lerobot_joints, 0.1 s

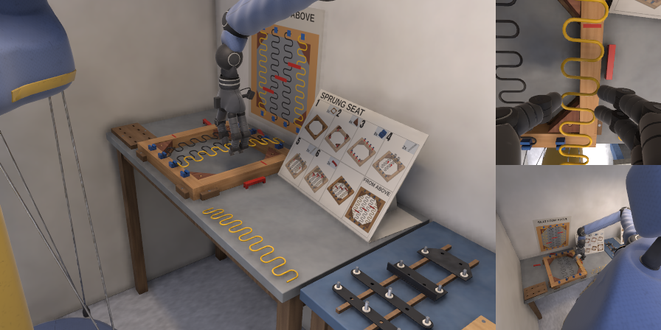R joints 83 65 -112 126 -69 -19 -97, 507 -382 126, -1 0 -100, -42 -91 1, 44, tips 0 -33 176, 15 34 178, -15 33 178. Torso joints 885. Base. Camera -541 -1128 696, 75 49 -45, 55 -84 0
{"j1.pos": 83.3, "j2.pos": 65.4, "j3.pos": -112.2, "j4.pos": 126.0, "j5.pos": -68.6, "j6.pos": -18.7, "j7.pos": -97.2, "grip.pos": 29, "thumb_x.pos": 0.0, "thumb_y.pos": -33.3, "thumb_z.pos": 176.5, "index_x.pos": 15.2, "index_y.pos": 33.9, "index_z.pos": 177.7, "middle_x.pos": -15.2, "middle_y.pos": 33.3, "middle_z.pos": 178.0, "t1.pos": 885.1, "forward.pos": 0.0, "left.pos": 0.0, "turn_left.pos": 0.0}

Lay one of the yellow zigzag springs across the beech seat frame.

{"j1.pos": 82.4, "j2.pos": 61.6, "j3.pos": -111.1, "j4.pos": 122.2, "j5.pos": -67.9, "j6.pos": -17.8, "j7.pos": -99.5, "grip.pos": 20, "thumb_x.pos": 0.0, "thumb_y.pos": -22.9, "thumb_z.pos": 174.2, "index_x.pos": 15.2, "index_y.pos": 26.1, "index_z.pos": 175.9, "middle_x.pos": -15.2, "middle_y.pos": 25.2, "middle_z.pos": 176.3, "t1.pos": 885.2, "forward.pos": 0.0, "left.pos": 0.0, "turn_left.pos": 0.0}
